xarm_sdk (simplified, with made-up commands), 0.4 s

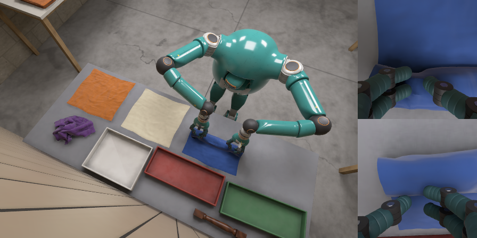R 515 -102 58, 26 0 -97, 0 100 0, 13, tips 0 -15 145, 12 15 146, -12 15 147. L 516 125 57, 25 0 -97, -1 -100 0, 12, tips 0 15 145, 12 -15 147, -12 -14 147. Base. Camera 922 -72 1116, -39 -15 -91, -40 92 2
right.set_servo_cartesian([515.2, -101.6, 57.6, -180.0, 15.0, 179.9])
right.set_gripper_position(88)
right.move_thumb(0.0, -15.4, 145.3)
right.move_index(11.5, 14.9, 146.2)
right.move_middle(-11.5, 14.6, 146.7)
left.set_servo_cartesian([515.7, 125.2, 56.8, -180.0, -14.3, -0.8])
left.set_gripper_position(83)
left.move_thumb(0.0, 15.2, 145.3)
left.move_index(11.5, -14.5, 146.6)
left.move_middle(-11.5, -13.9, 146.5)
base.move(0.0, 0.0, 0.0)

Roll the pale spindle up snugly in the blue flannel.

right.set_servo_cartesian([522.6, -101.3, 56.6, -179.9, 14.9, 179.9])
right.set_gripper_position(93)
right.move_thumb(0.0, -15.2, 145.2)
right.move_index(11.5, 15.4, 146.7)
right.move_middle(-11.5, 14.6, 146.4)
left.set_servo_cartesian([523.6, 125.0, 56.1, -180.1, -14.4, -0.8])
left.set_gripper_position(96)
left.move_thumb(0.0, 15.5, 145.4)
left.move_index(11.5, -14.1, 145.9)
left.move_middle(-11.5, -16.4, 147.6)
base.move(0.1, 0.1, 0.0)
